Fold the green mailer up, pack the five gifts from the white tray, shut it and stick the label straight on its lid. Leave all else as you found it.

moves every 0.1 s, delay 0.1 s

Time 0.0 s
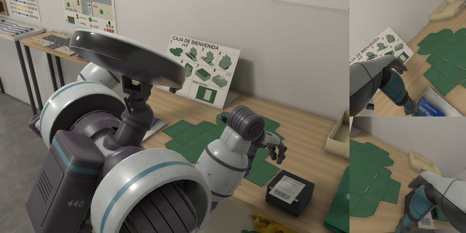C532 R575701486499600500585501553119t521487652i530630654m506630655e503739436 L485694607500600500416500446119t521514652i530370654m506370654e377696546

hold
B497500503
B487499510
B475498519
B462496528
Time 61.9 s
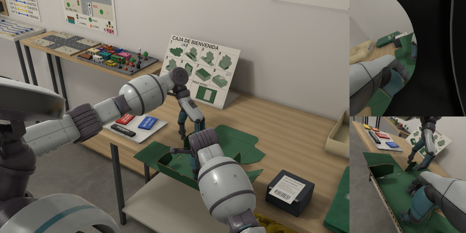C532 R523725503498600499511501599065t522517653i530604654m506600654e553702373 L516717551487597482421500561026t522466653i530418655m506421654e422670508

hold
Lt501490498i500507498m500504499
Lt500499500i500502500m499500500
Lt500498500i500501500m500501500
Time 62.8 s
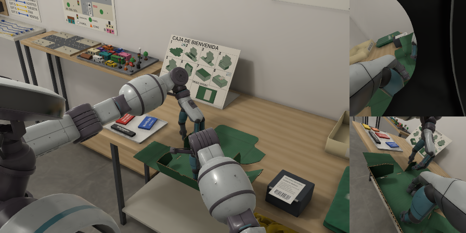C532 R523725503498600499511501599065t522517653i530604654m506600654e553702373 L516717551487597482421500561014t522459653i530424654m505426654e422670508

Lt500493498i500504499m500503499
Lt499500500i500501500m500500501
Lt500497500i500502500m500501500
Lt501493498i500505499m500502499
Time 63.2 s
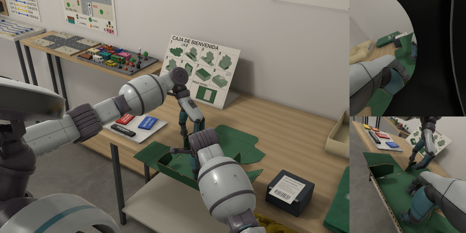C532 R523725503498600499511501599065t522517653i530604654m506600654e553702373 L516717551487597482421500561008t521455652i530427654m506427654e422670508

Lt500501501i500500501m500500499
Lt500500501i500502501m500503500
Lt499505502i500497501m500503501
hold
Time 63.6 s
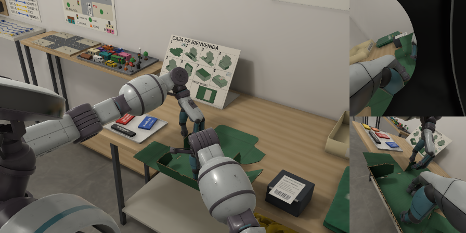C532 R523725503498600499511501599065t522517653i530604654m506600654e553702373 L516717551487598482421500561006t521455653i530429655m506429654e422670508

Lm500505500
L499499498504500497500t500497500i500502500m500501500
L497497495510500493500t501487496i500509497m500502498e459522509
L493496492514499490500t500496500i500503500m500502500e447528510
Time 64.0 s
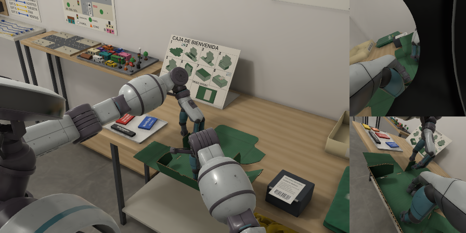C532 R523725503498600499511501599065t522517653i530604654m506600654e553702373 L516716550489598486421500561005t521455654i530428655m506433654e415675510

L492495490515500488500t501500500i500504500m500500501e447526507
L493495489515500488500t501495499i500501500m500502499
L493496489515500488500t503484494i499508496m500505496
L492497489515500488500t503475490i499513494m501508495
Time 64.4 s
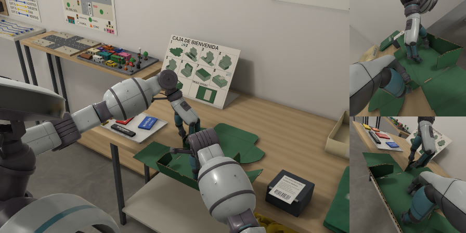C532 R523725503498600499511501599065t521517654i530604654m506600654e553702372 L514714547505599509420499560000t521453653i530432654m506432655e394685512

L492498489515500488500
L492498489515501488500i500514494m501509496
L492499489515501488500
L493500488515500487500
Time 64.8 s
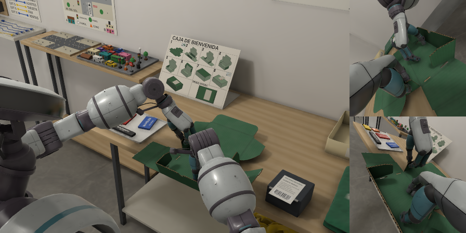C532 R522725503498600500511501599066t521515654i530603654m506599654e553702372 L511713544522593530420499560000t521450652i530433654m506433654e378693510

Ri499499500m499504501 L493502488516500487500
L492503488516501488500
Rt500499499m499505501 L492504489516501488500
L492505488514501489500
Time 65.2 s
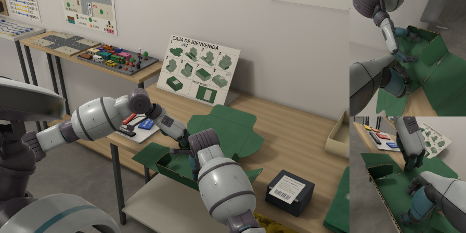C532 R522725503498600500511501599066t521514654i530602654m506599654e553702372 L508713540539576552420500560000t521450652i530433653m506433654e363700506

Ri499499501m499506502 L492506487511500492500
L492508487509500494500
Rm500506502 L492510487507500495500
L492513487505501496500
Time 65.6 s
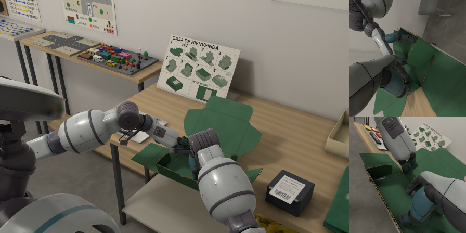C532 R522725503497600500511500599067t521514653i530601655m505601654e553702372 L505715536546565561420500560000t521450652i530433653m506433654e353705501

Ri499501500m500506501 L492516488504501497500
L494516491503500498500
hold
Ri498501500m500506501
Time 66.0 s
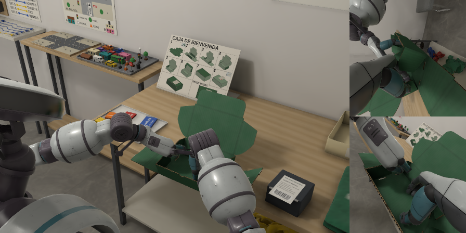C532 R522725503498600500511500599067t521514653i530601655m506602654e553702372 L502718532549558565420500560000t519451652i530433653m506433653e348709498

Lt506477491i499513495
hold
Ri499501500 L500509500
L498512498500500501500
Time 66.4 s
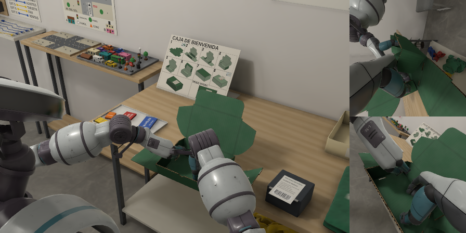C532 R522725503498600500511500599068t521514653i529602655m506602654e553702372 L502718532549558565420500560000t519450652i530433654m506433654e348709497

Rm500505502 L497515496501500500500
L497517496501500500500
Ri500501500 L498515498500500500500
hold
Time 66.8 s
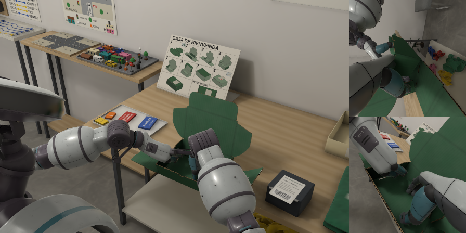C532 R522725503498600500511500599068t521514653i529602655m506602654e553702372 L500721530550555566420500560000t519450652i530432654m506433653e345711495

Lt507477491
hold
hold
R501491501i500502500m499506502
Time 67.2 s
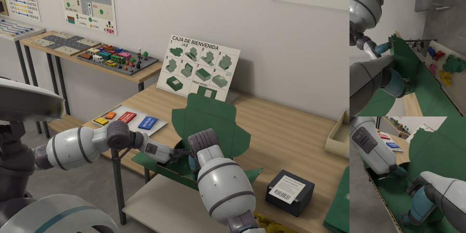C532 R522725503498600500511501599068t521514653i529602655m506603655e553702372 L500721530550556566420500560000t519450652i530432654m506433653e345711495

R501473501t500499501i500503500m499507502
R501456501t500498501m500503500
R501450499500500500500m500498499e510477512 L500508502t508477491
R505453493504503499500t500497500i500502500m500498498e511481500
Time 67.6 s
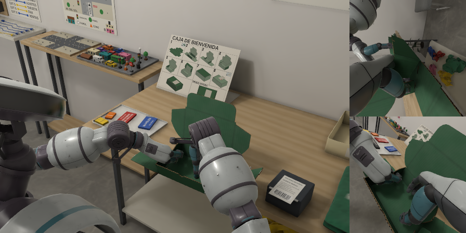C532 R522710502498600499511501599074t521512654i529604655m506608656e556696376 L500721530550556566420500560000t519450652i530432654m506433653e345711495

R511460486508506498500t500497500i500503500m500500499e512489484
R517471476514510496500
R521479468519513495500t500498500
R524484463523515494500t500498500i500501500m500501500
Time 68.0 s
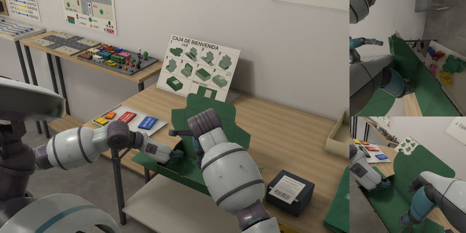C532 R529696494505598517524482595077t521509654i529607655m506607655e560695363 L500721530550556566420500561000t519450652i530432654m506433653e345711495

R526487461524516493500t500497500i500502500m500502500
R526489461525517493500m500502500
R525490461525517493500t500498500i500502500m500502500
R525491461525517493500t500498500i500502500m500502500e485520437
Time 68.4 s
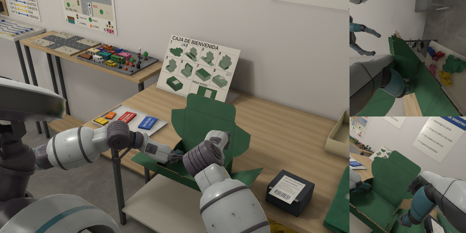C532 R541688476525583550543444571082t521507654i529609655m506610655e558703335 L500721529550556566420500561000t519450652i530432654m506433653e345711495

R524493463525516492500t500498500i500502500m500502500e481519440 Lt509477491m500507497
R520502469523512491500e480516444
R515512475521507491500e475519449
R511520480520504491500e468525454
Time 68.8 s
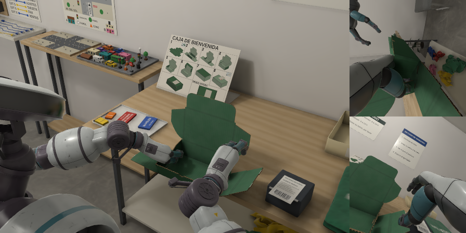C532 R549688464542559569543420543086t521505654i529611655m506611655e549709312 L500721529550556566420500561000t520450652i530432654m505433653e345711495

R508527484518502490500e461529459
R507532488516500489500e455532465
R507537493514499490500e454534475
R509542502510499494500e460532490
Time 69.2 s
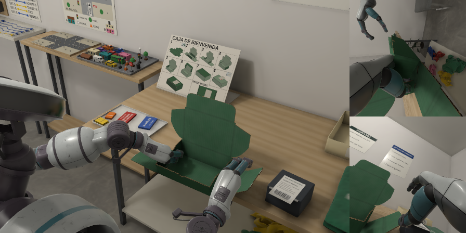C532 R552698460548539578532409525086t521505654i529611655m506611655e532721298 L500721529550556566420500561000t520450652i530432654m505433653e345711495

R509538508505499497500
R506523507
hold
hold
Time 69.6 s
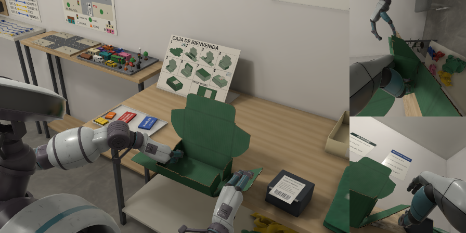C532 R554707462549534580529407521086t521505654i529611655m506611655e525727298 L500721529550556566420500560000t520450652i530432654m505433653e345711495

R500501501500500500500
R502502505
R510505514500500499500
R516505523499500499500
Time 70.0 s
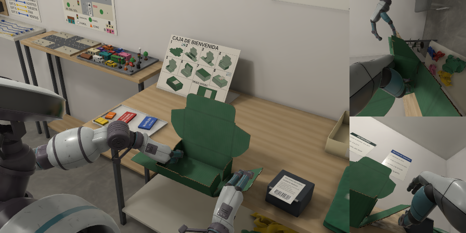C532 R557708465549533580528407521086t521505654i529611655m506611655e525728301 L500721529550556566420500560000t520450652i530432654m505433653e345711495

R515501525499501500500e507504525
R507492521499501502500 Lt510477491i499514494
R496480516500503504500
R489472513499504506500e508501524
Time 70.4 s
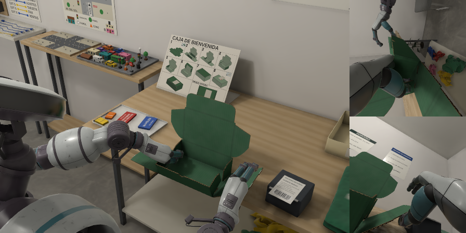C532 R558703473550535579533408521086t521505654i529611655m506611655e528730311 L501721529550556566420500560000t520450652i529432654m505433653e345711495

R483471515496504507500e512498530
R482476517493504508500t500498500i500498500m500498500e513497534
R482487516492503510500t501502500m500499500e510498533
R485496512491501513500t501509500i500495500m500497499
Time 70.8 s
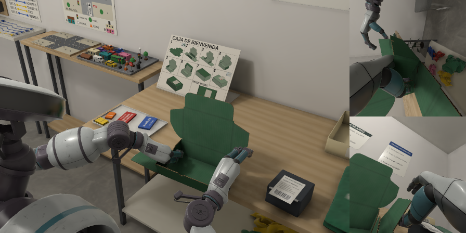C532 R552695479549547573543414526086t521504654i529610655m506610655e533729324 L500721530550556566420500560000t520450652i529432654m505433653e345711495

R488503509492499514500t501518500i500490500m500495499
R489510508492497512500t501518500i500489500m500493500
R489520510490493506500t501520498i500486499m500490499
R491523510491491501500t501492500i500504500m500499501
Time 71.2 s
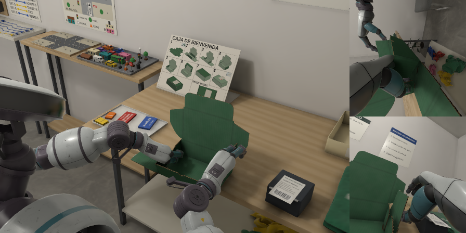C532 R546700482538562569554425538056t521523653i529598654m506603654e536728329 L500722529550556566420500560000t520450652i529432654m505433653e345711495

R495516506495494500500t500485500
R499507502498497500500t500480500m500504501
R500501501t501487499
Rt502491499
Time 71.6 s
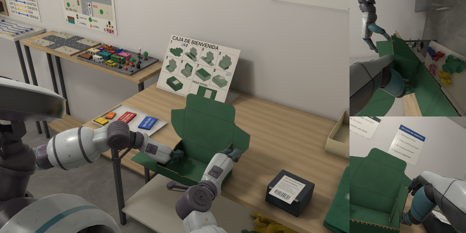C532 R545704483534565568552427545076t520508653i529605655m506605655e538725328 L501722529550556566420500561000t520450652i529432654m505433653e345711495

Rt502495500
Rt502498500
Rt502500500
R500502500501501500500t502502500i500498500m500497500
R498504498504500500500t501507501i500495500m500495500e495504494
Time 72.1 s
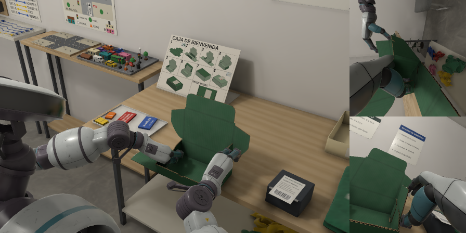C532 R545704483534565568552427544078t521506653i529605655m506604655e538726328 L501722529550556566420500561000t520450652i529432654m505433653e345711495

R496506496506500500500t501509501i500493500m500495500
R495508494507500500500t501511501m500495500
R495508494507500500500t501511500i500495500m500495500
R495508495507499499500t501510500i500495500m500495500
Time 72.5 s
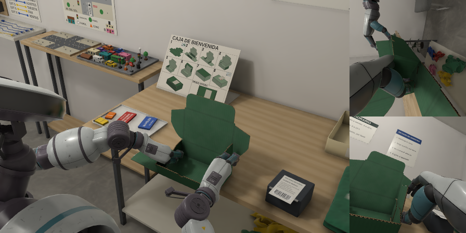C532 R543706481534559574551423538059t520519653i529598655m506598655e533729323 L501722529550556566420500561000t520450652i529432654m505433653e345711495

R496507495505498500500t501502500i500495500m500495500
R497505495500494501500i500499500m500499500
R498503495496491503500t501499500i500499500m500499500
R500503496492488504500t501498500i500501500m500501500
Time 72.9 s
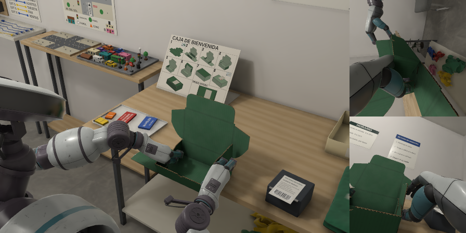C532 R541708478525559577549424542051t520523653i529594655m506594655e534727317 L501722529550556565421500561000t520450652i529432654m505433653e345711495

R500502497490487504500t501498500i500501500m500501500
R499501496490489504500t501493500i500506500m500506500e537457491
R498501496491491505500t501498500i501501500m500502500e530463494
R497501497493494505500t501496500i501504500m500504500e522472497
